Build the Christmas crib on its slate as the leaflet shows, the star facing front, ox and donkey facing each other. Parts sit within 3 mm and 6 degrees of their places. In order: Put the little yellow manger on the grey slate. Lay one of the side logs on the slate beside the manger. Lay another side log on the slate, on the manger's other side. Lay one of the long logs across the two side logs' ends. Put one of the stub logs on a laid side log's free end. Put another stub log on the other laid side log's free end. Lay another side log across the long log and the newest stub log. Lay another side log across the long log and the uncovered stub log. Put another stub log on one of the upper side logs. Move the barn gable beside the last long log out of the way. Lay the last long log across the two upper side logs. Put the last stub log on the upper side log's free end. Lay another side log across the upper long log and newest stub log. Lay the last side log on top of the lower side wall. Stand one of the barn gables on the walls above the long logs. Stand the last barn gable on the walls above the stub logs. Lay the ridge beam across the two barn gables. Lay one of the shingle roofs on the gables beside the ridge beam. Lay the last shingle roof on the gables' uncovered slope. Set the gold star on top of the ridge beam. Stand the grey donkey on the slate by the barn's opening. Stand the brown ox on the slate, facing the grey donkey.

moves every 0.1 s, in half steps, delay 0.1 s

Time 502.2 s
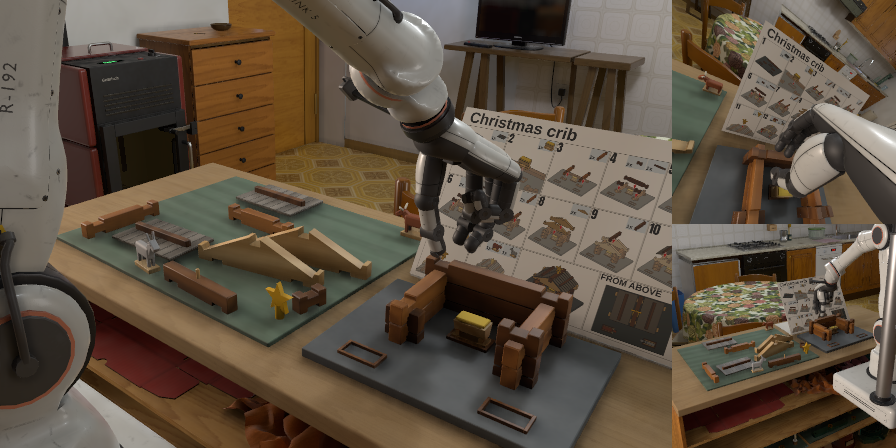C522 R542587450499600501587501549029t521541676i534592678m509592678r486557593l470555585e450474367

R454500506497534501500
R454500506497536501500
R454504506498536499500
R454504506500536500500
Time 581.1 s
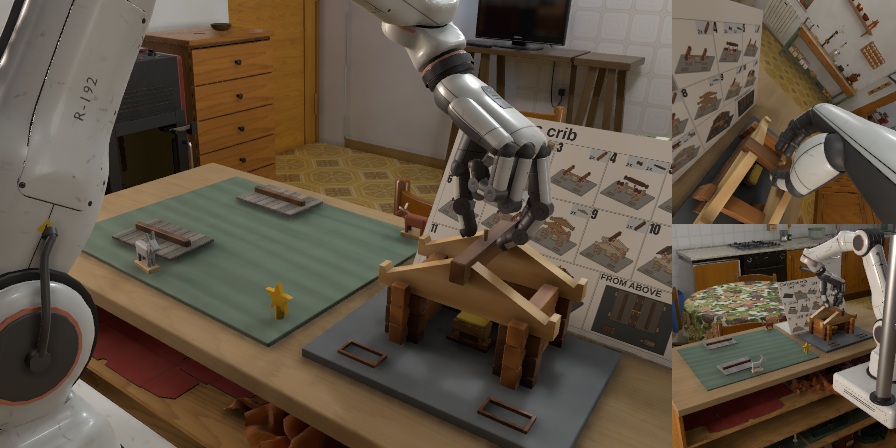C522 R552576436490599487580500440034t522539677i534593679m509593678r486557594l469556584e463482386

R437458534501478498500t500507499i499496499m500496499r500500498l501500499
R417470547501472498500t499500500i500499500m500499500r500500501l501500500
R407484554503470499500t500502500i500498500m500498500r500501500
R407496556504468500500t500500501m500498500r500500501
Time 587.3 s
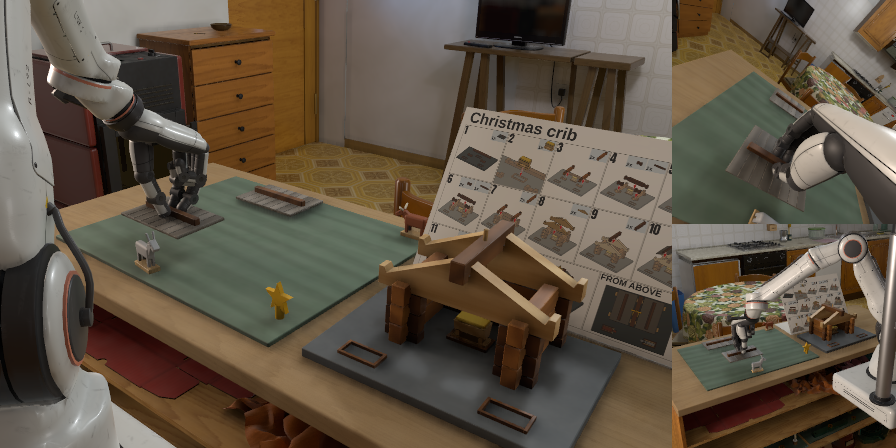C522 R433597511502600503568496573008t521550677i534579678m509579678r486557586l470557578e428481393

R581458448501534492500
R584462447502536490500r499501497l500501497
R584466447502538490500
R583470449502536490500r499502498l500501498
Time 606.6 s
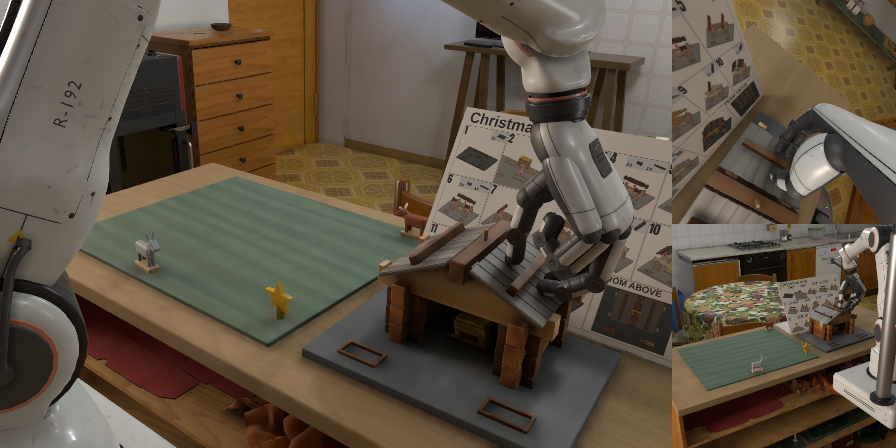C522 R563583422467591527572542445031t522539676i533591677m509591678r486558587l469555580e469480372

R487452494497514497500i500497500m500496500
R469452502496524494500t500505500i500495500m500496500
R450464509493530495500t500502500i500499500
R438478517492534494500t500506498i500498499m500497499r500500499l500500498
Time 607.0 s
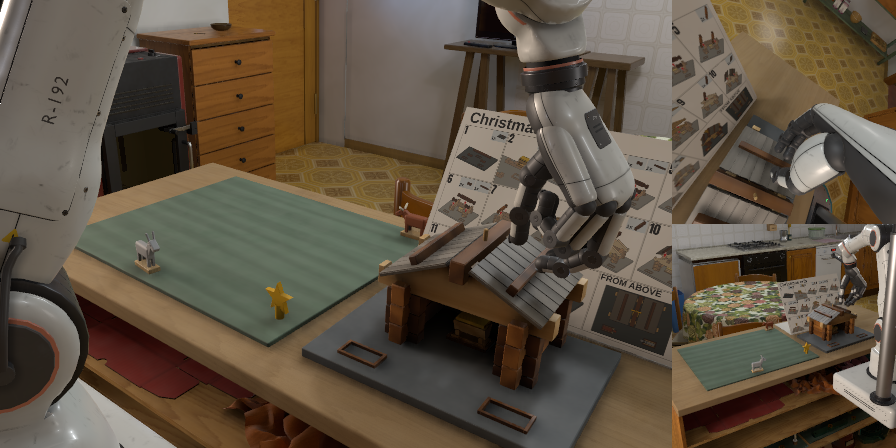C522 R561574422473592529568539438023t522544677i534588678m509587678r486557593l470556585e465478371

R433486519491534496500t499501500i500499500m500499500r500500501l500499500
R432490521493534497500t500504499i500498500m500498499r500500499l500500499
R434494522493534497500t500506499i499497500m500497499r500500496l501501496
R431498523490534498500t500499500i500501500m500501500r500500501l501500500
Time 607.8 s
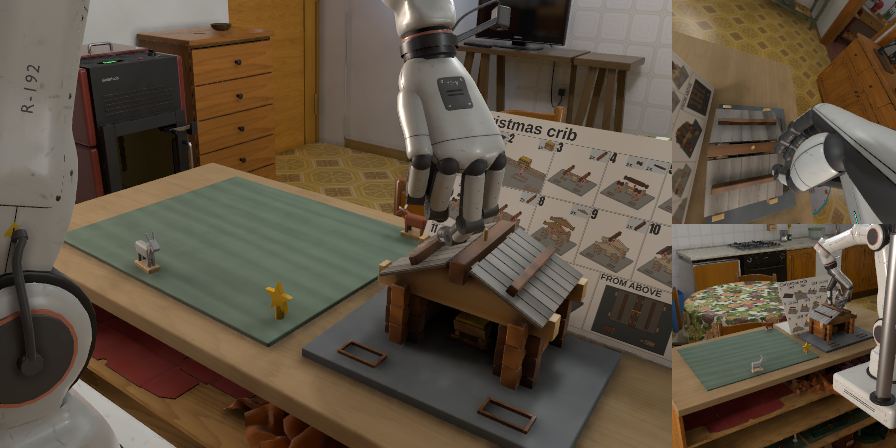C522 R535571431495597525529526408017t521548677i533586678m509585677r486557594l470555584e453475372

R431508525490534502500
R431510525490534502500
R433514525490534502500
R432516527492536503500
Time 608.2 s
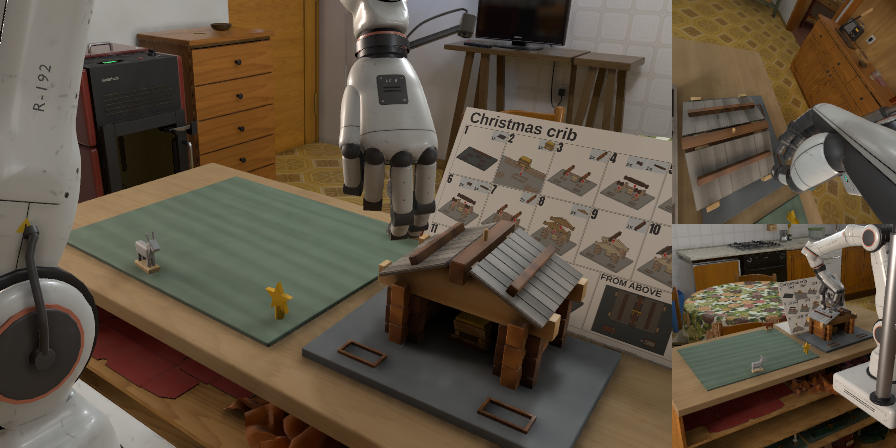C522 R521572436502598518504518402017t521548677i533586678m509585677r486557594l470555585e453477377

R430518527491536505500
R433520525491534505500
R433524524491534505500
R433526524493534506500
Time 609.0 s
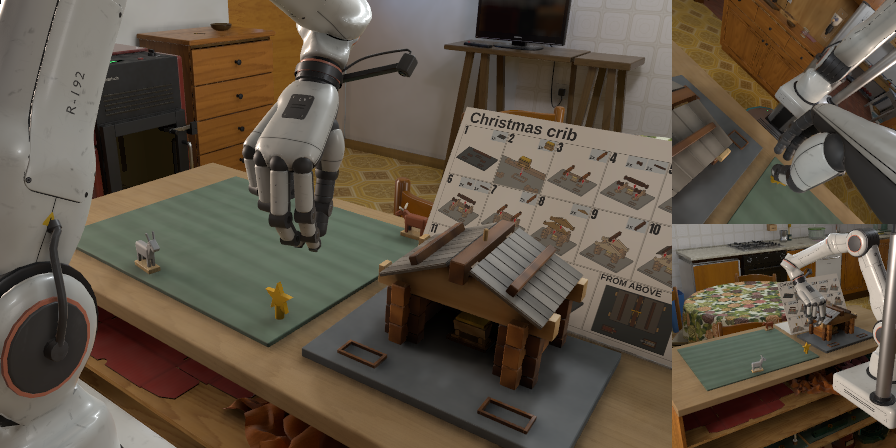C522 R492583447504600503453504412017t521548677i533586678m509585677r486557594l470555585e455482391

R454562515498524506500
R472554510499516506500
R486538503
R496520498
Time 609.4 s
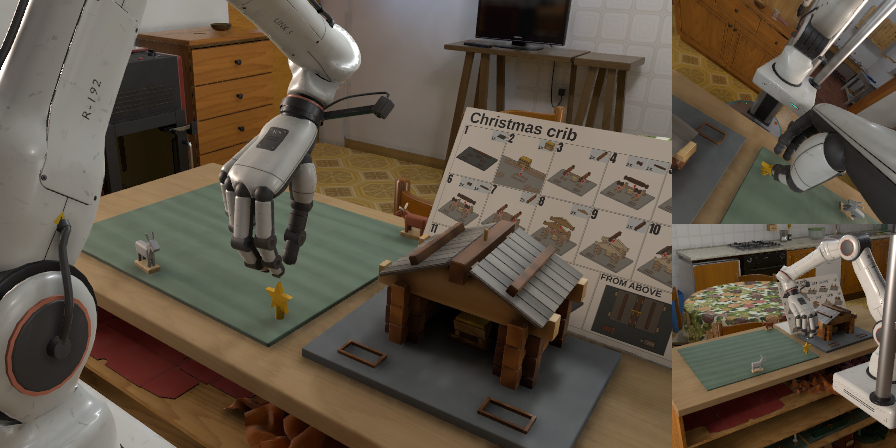C522 R482595451501600498437499422017t521548677i533586678m509585677r486557594l470555585e457487398

hold
R501500498502500501500
hold
hold
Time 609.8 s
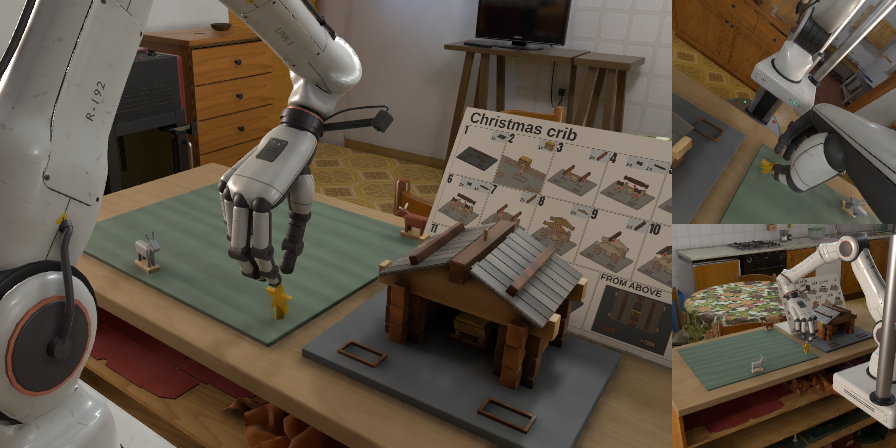C522 R482598451500600498437499422017t521548677i533586678m509585677r486557594l470555585e458487399

hold
hold
R502498496
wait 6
R499510497
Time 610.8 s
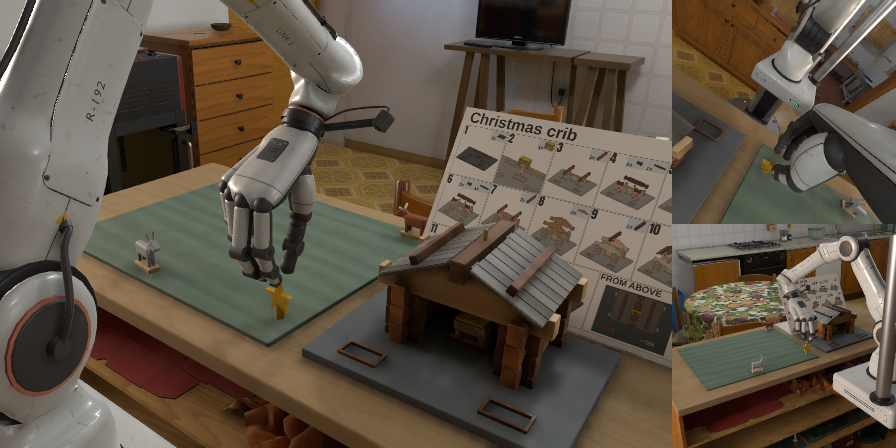C522 R482598451500600499437499422017t521548677i533586678m509585677r486557594l470555585e458487399

R498522499
R498528499
R501526498
R501524498
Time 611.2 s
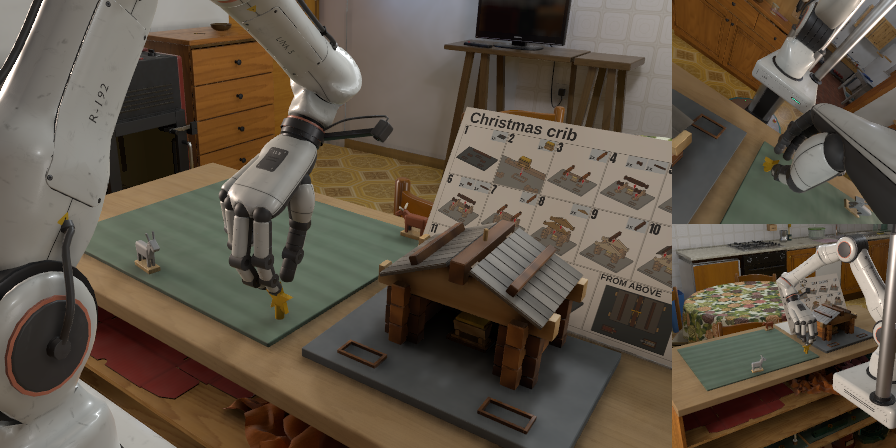C522 R482602451500600498437499422017t521548677i533586678m509585677r486557594l470555585e458488400

R501524498t500503500i500498500m500498500
R499518497t500505500i500496500m500496500
R499508497t500505500
Rt500505500i500496500m500496500
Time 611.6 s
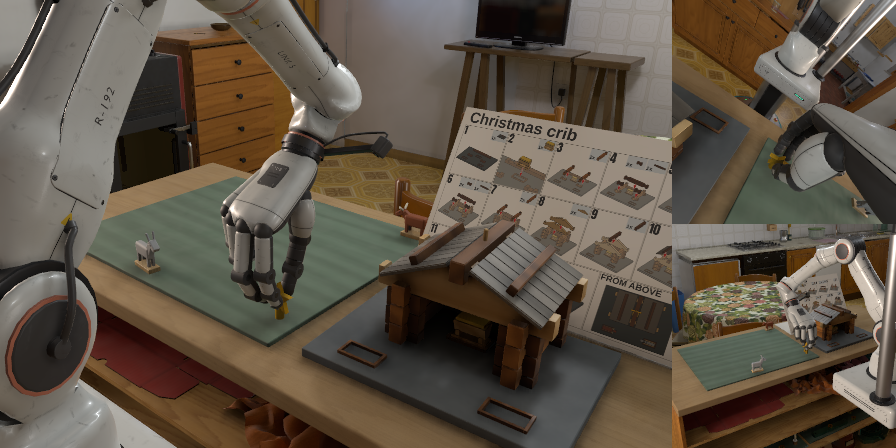C522 R482608451500600498437499422012t521550677i533584678m509583677r486557594l470555585e459490402

Rt500505500i500496500m500496500
Rt500502500i500496500m500496500
Rt500503499i500500499m500500499
Rt501507497i500499499m500499499r500501498l500500498
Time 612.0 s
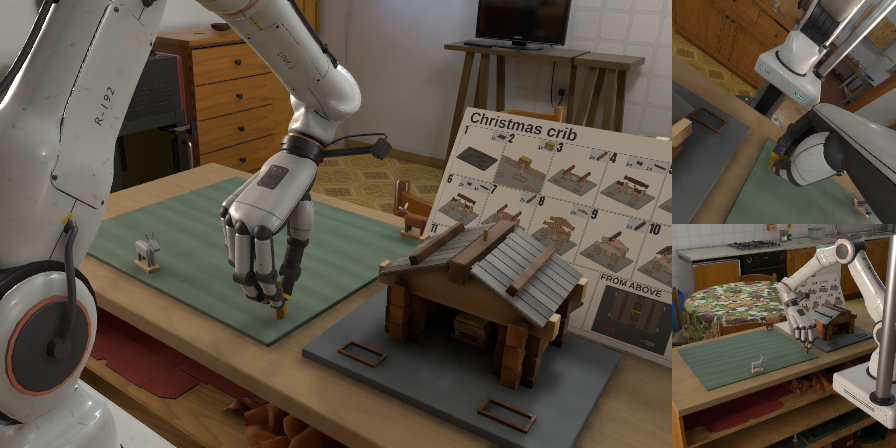C522 R482608451500600499437499422005t521553677i534580678m509580678r486557594l470555585e459490402

R502490496t501511496i499498499m500497498r500500496l501500496
R502480496i499496499m499495498r500500496l501501496
R499470497r500500496l501501496
R501462498500498500500i499495498r500500496l501501496
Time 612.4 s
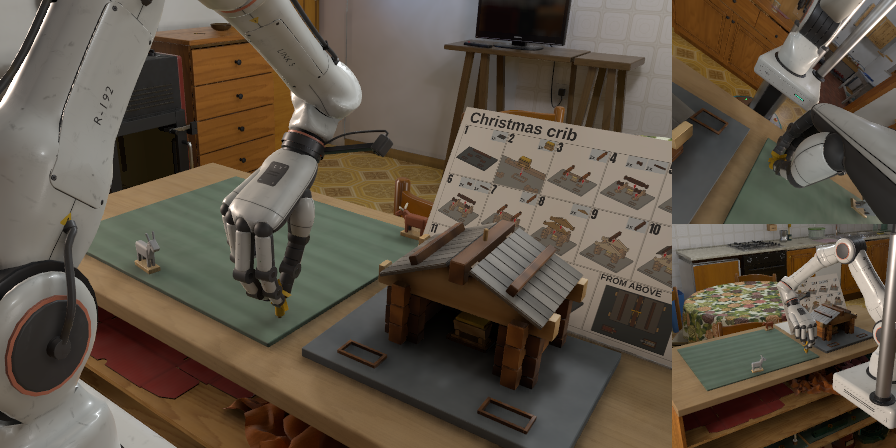C522 R482606451500600499437499422004t521556676i534581678m509580677r486557590l470556581e459489401

R508446497500488500500r500500496
R516432494500478500500t501508498r500501496l500501497
R521432492498470499500r500501496l500501497
R525444491498466499500
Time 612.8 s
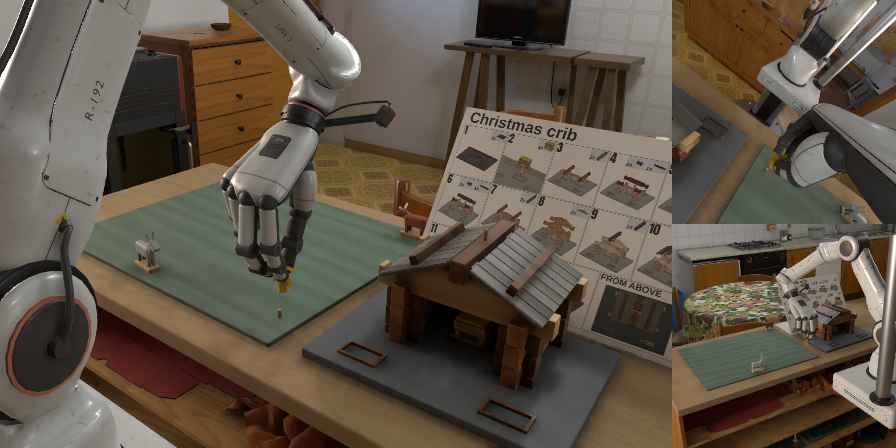C522 R483595451500600500444499417004t521555676i533581677m508580677r486557585l470557577e457486398

R527456492498464499500r499501497l500501497
R527464492498462499500
R527468492498462499500r499502498l500501498
R527470492498462499500
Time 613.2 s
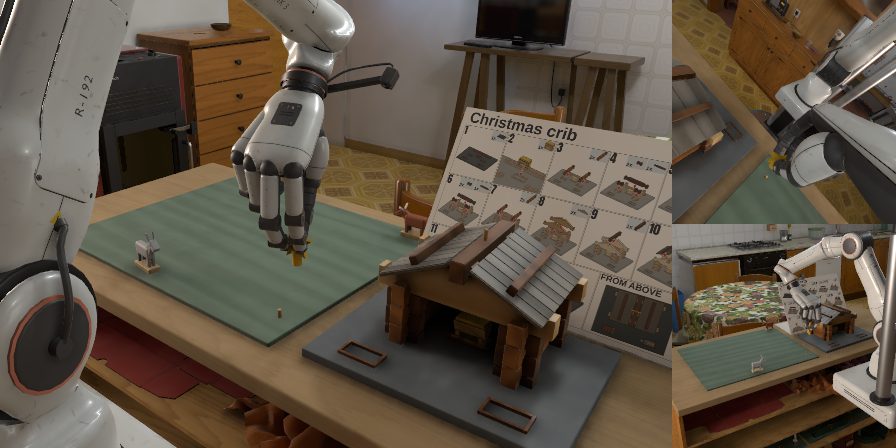C522 R489584449499600500468499405004t521555676i533581677m508580677r486558581l469559573e454484395

R529472493499462497500
R527474492499464497500r500502499
R527476492498464499500
R527476492498462499500
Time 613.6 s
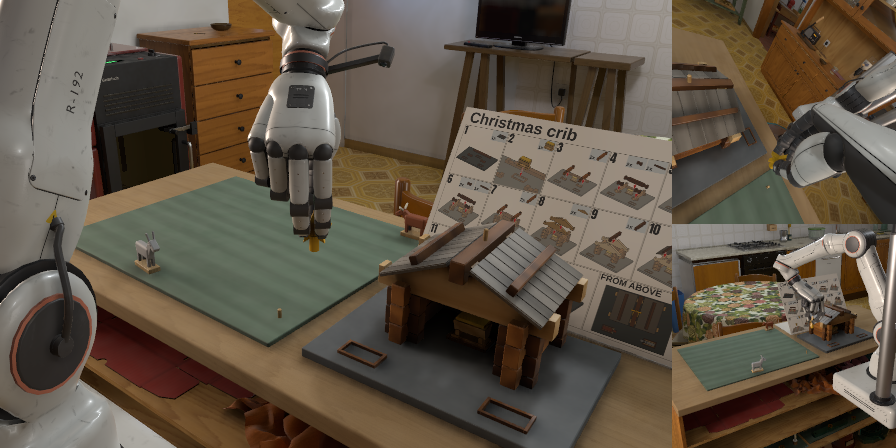C522 R495578448499600500496499400004t521555676i533581677m508580677r486560580l469559572e452482392

R527478492499462497500
R527478492499464497500
R527480492499464497500
R527482492499464497500
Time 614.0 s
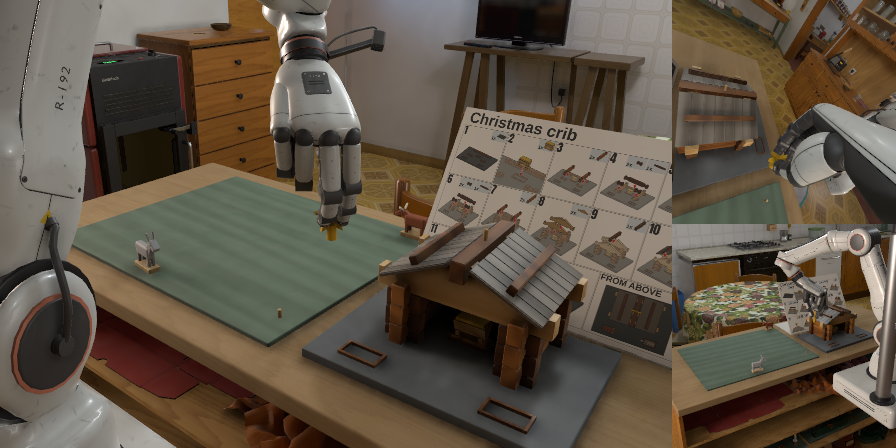C522 R501574446499600499524499403004t521555676i533581677m508580677r486561580l469559572e450480387

R527482492501462498500
R525482491500462500500
R526480489501464498500
R528482490501464498500
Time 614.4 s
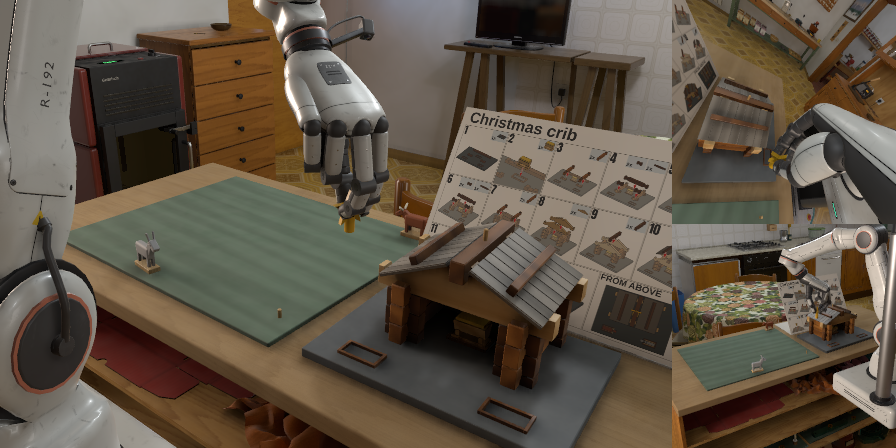C522 R507570445499600498550499413004t521555676i533581677m508580677r486561580l469559572e447477381

R527484492501464498500
R527484492501464498500
R527484492501464498500
R526486489501464498500
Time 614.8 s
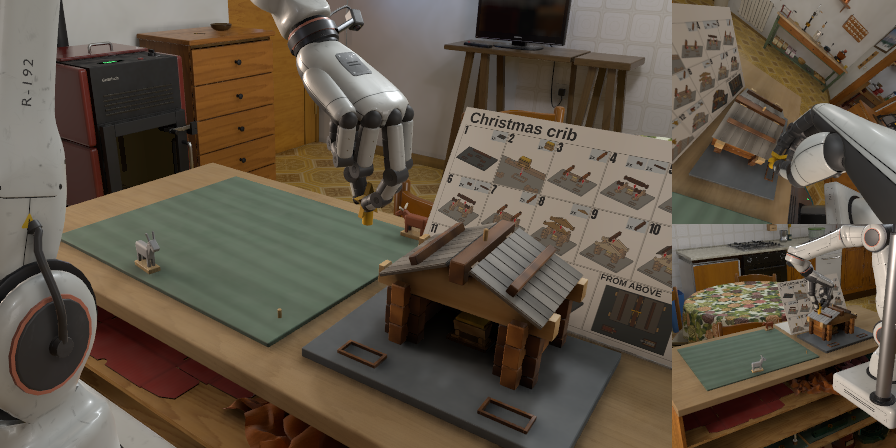C522 R513567444500600499572499431004t521555676i533581677m508580677r486561580l469559572e445474373

R525486491501464498500
R527486492501464498500
R527486492501464498500
R527488492503464499500
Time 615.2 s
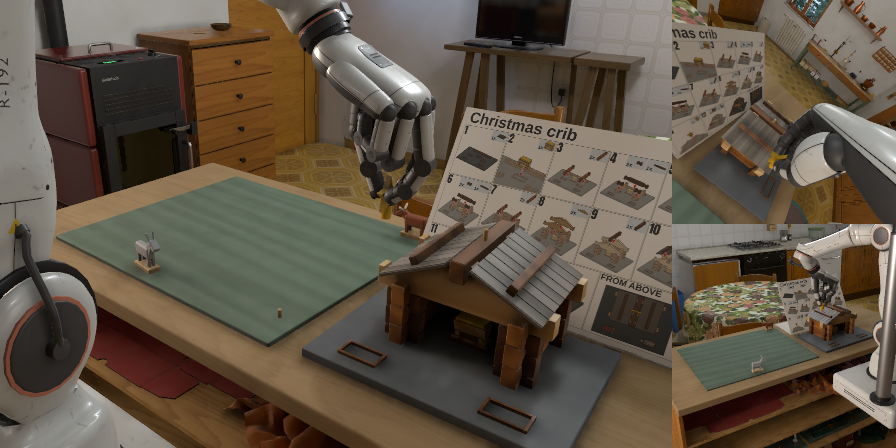C522 R519564442500600498588499453004t521555676i533581677m508580677r486561580l469559572e442473366

R528488490503462499500
R528488490501464498500
R527488492502464496500
R527490492503464497500
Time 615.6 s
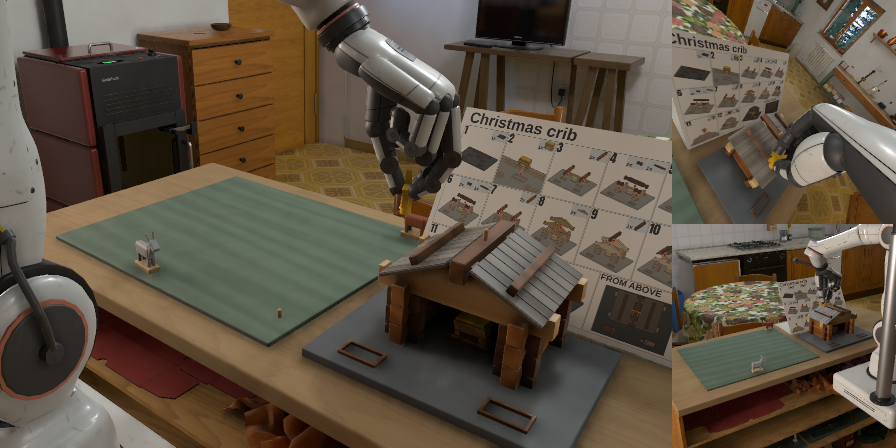C522 R525562441500600498598500480004t521555676i533581677m508580677r486561580l469559572e439472358

R528490490503464499500
R528490490503464499500
R527490492503464499500
R527492492503464499500
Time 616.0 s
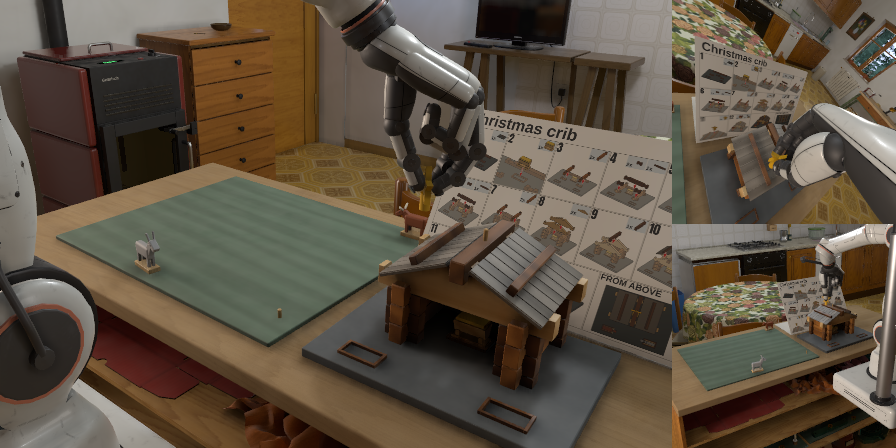C522 R531561439500600499600500508004t521555676i533581677m508580677r486561580l469559572e436472354

R527492492503464499500
R528494490503464499500
R528494490503464499500
R528496490503464499500
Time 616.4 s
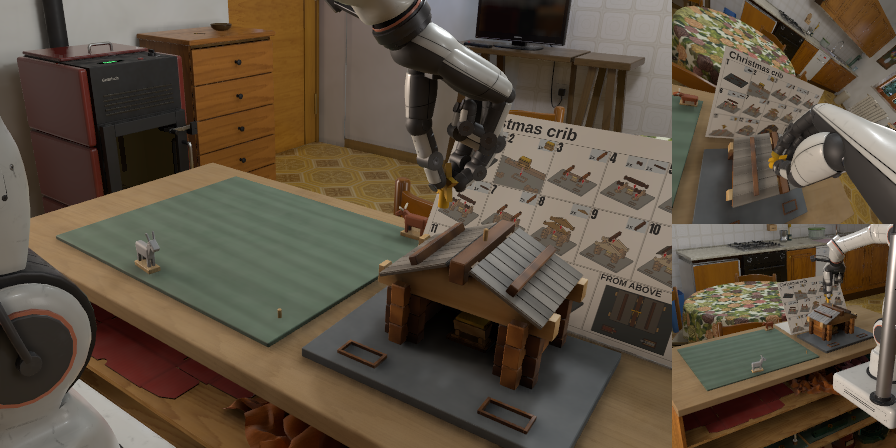C522 R537559438500600500594500535004t521555676i533581677m508580677r486561580l469559572e435472353

R527496492503464499500
R529498493503464499500
R529500493503464499500
R530504491502464501500
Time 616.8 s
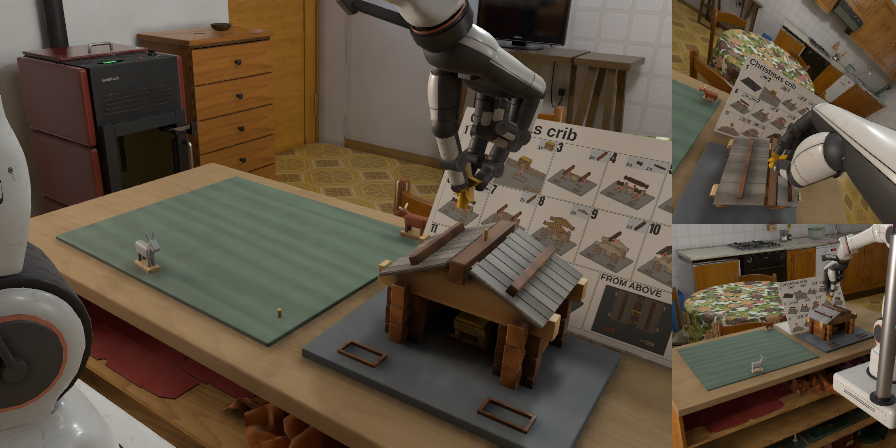C522 R543559437501600500580499560004t521555676i533581677m508580677r486561580l469559572e437472355

R530510491502464501500
R525516493504466502500
R515518496504480502500
R508518497502492501500
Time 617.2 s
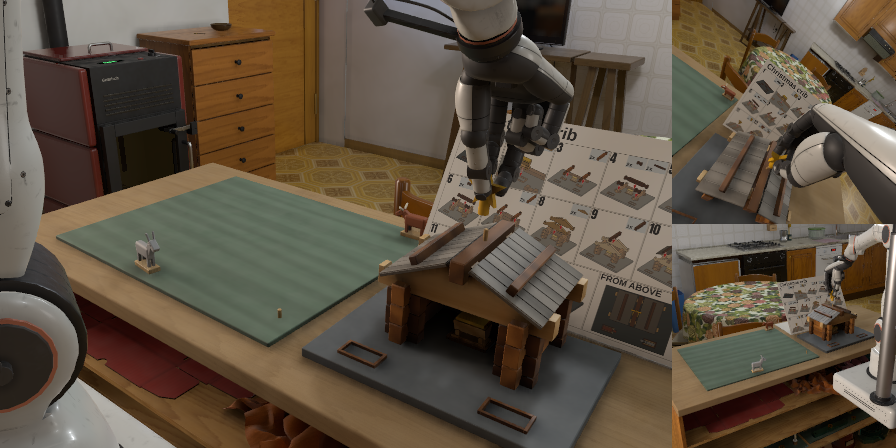C522 R549561435500600501561499579004t521555676i533581677m508580677r486561580l469559572e444472358

Rt500508497
hold
R498498499503502499500
hold
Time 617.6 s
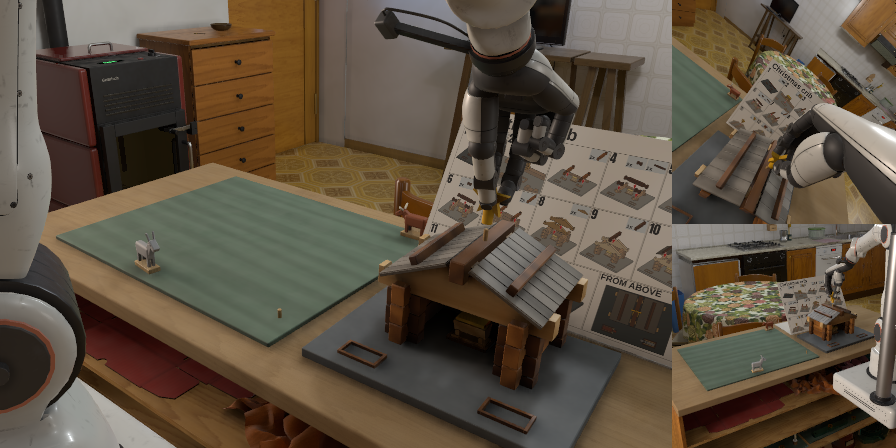C522 R550564435500600501558499582004t521555676i533580677m508580677r486561580l469559572e446473359

R498500499500500500500
hold
hold
hold
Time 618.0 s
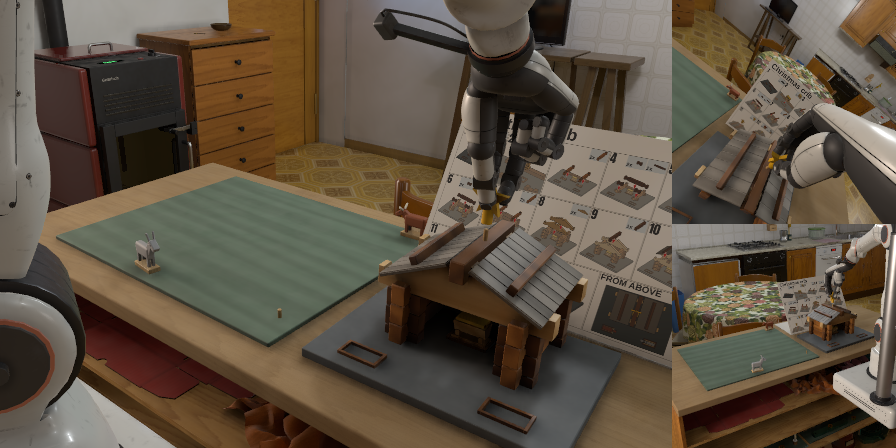C522 R550564435500600502558498581004t521555676i533580677m508580677r486561580l469559572e446473359

hold
hold
R498498499
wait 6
R498500499502498496500
R498502499501496494500
R496508498
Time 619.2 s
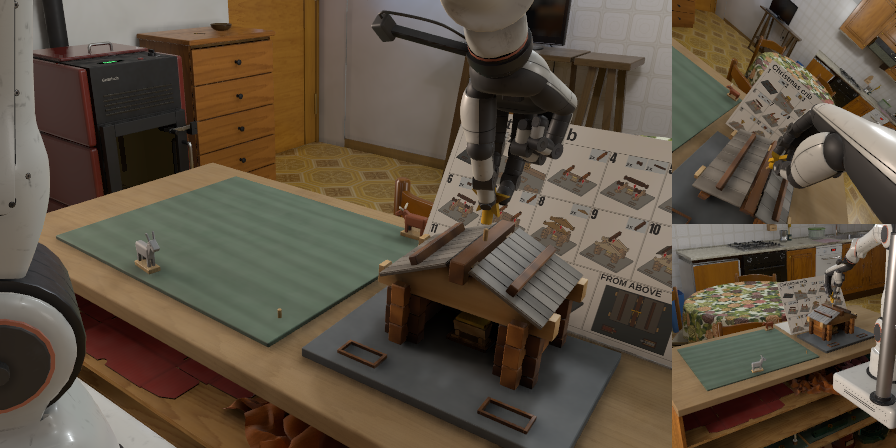C522 R550564435502600502557497582004t521555676i533580677m508580677r486561580l469559572e446473359

R498514499501500498500
R500516500
R498516499
R498516499
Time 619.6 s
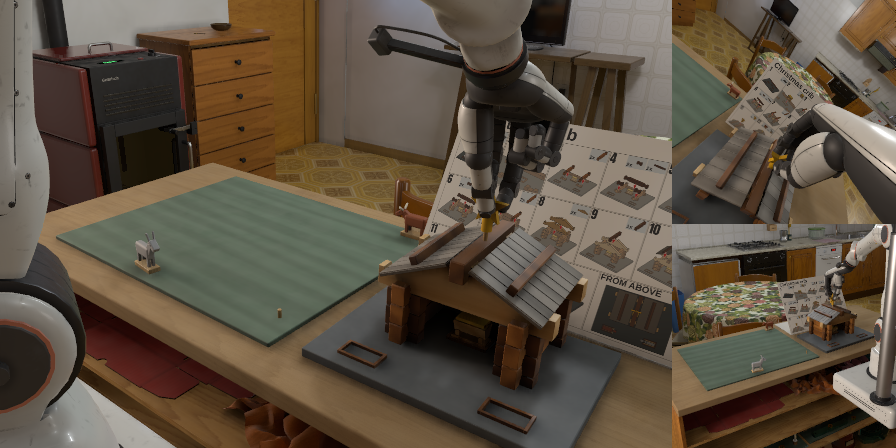C522 R550567435503600503557496582004t521555676i533580677m508580677r486561580l469559572e445473359

R498514499t500506498i500497499m500496498
R500510500t500502500i500499500m500499500
Rt500499500i500501500m500501500
R499500497t500499500i500502500m500502500
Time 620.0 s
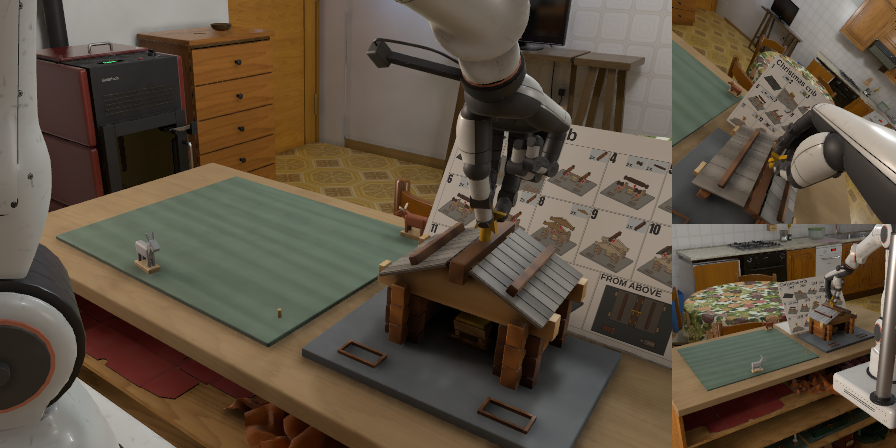C522 R550570436503600503557496582005t521554677i534581677m509580678r486561580l469559572e446473359

Rt500499500i500502500m500502500
Rt500498500i500503500m500502500
Rt500494500i500505500m500505500r500499502l500499502
Rt501493500r500500505
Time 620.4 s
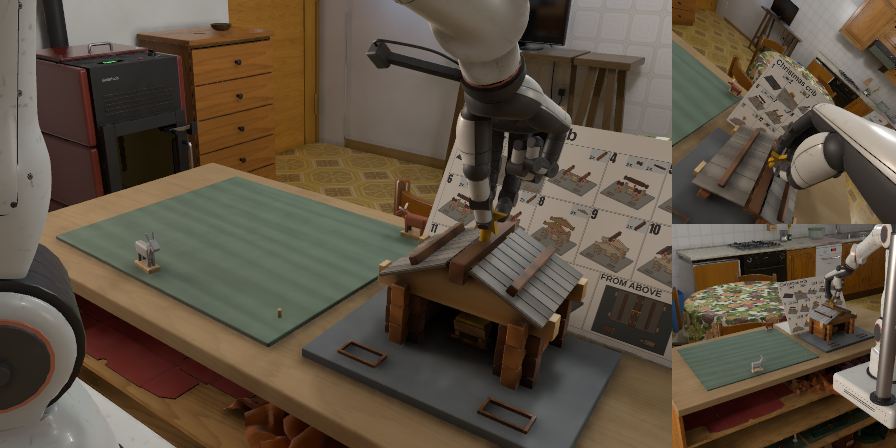C522 R550570435503600503557496582010t520552676i533584677m509583678r486561580l469559572e446473359

Rr500499506l500499506
Rm500502500r500495506l502496506
R498486499r500496506l501498507
R498470499r500499507l501499506
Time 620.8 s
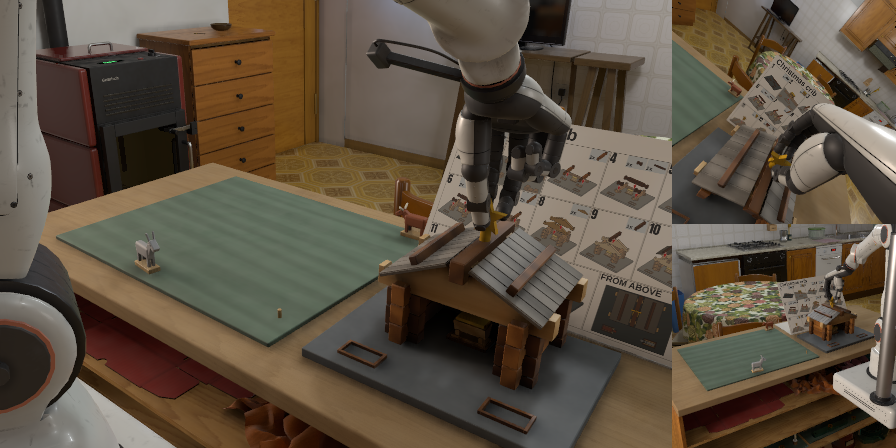C522 R550570435503600502557496582020t521546676i534587677m509587677r486557588l470555579e446473359

R496458498
R489458500
R461462514497502497500l500500501
R430468531495504496500
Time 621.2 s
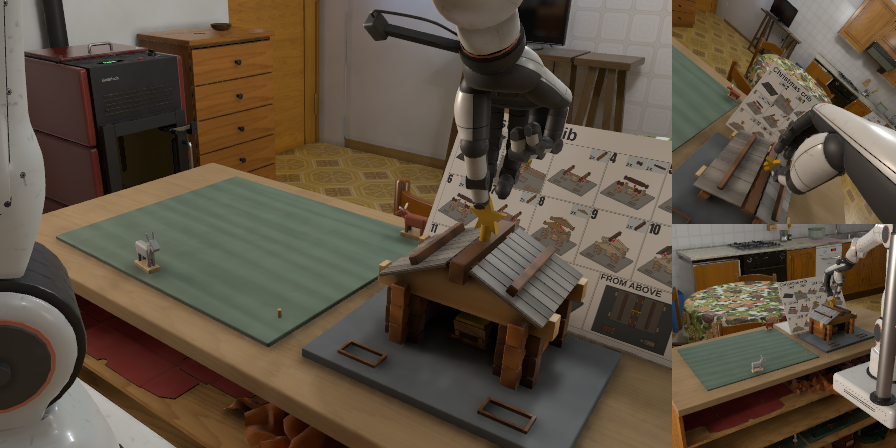C522 R548562436504600502557496582021t521546676i534587677m509588678r486557593l470555584e444472358

R407480540493504495500
R401490543492504494500
R400498544492504494500
R398502545493504495500
